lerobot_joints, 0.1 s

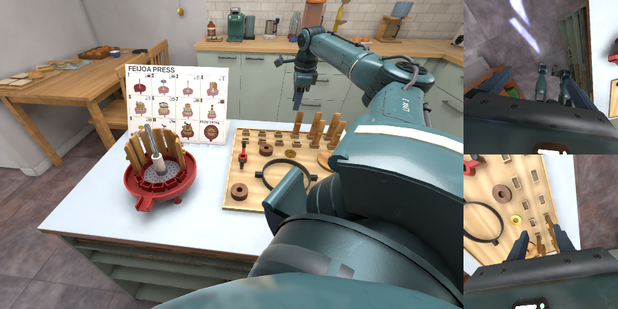R joints 116 88 -109 57 84 -92 -60, 335 -725 182, 4 -8 -100, 48 -87 9, 50. L joints 134 48 -109 102 -60 98 -128, 413 225 341, 0 0 -100, 0 -100 0, 110. Torso joints 376. Base. Head -50 41. Camera 84 -64 512, 49 -58 -66, -76 -65 0
{"right_j1.pos": 115.8, "right_j2.pos": 87.8, "right_j3.pos": -109.1, "right_j4.pos": 57.2, "right_j5.pos": 84.4, "right_j6.pos": -91.8, "right_j7.pos": -60.0, "right_grip.pos": 46, "left_j1.pos": 133.6, "left_j2.pos": 47.9, "left_j3.pos": -109.5, "left_j4.pos": 102.4, "left_j5.pos": -59.5, "left_j6.pos": 97.7, "left_j7.pos": -128.4, "left_grip.pos": 100, "t1.pos": 375.8, "forward.pos": 0.0, "left.pos": 0.0, "turn_left.pos": 0.0, "pan.pos": -49.8, "tilt.pos": 41.1}

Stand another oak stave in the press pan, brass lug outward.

{"right_j1.pos": 113.1, "right_j2.pos": 86.8, "right_j3.pos": -109.4, "right_j4.pos": 49.4, "right_j5.pos": 86.5, "right_j6.pos": -87.9, "right_j7.pos": -70.6, "right_grip.pos": 46, "left_j1.pos": 133.5, "left_j2.pos": 47.9, "left_j3.pos": -109.5, "left_j4.pos": 102.4, "left_j5.pos": -59.5, "left_j6.pos": 97.8, "left_j7.pos": -128.4, "left_grip.pos": 100, "t1.pos": 375.8, "forward.pos": -0.2, "left.pos": -0.1, "turn_left.pos": 0.0, "pan.pos": -49.7, "tilt.pos": 41.1}
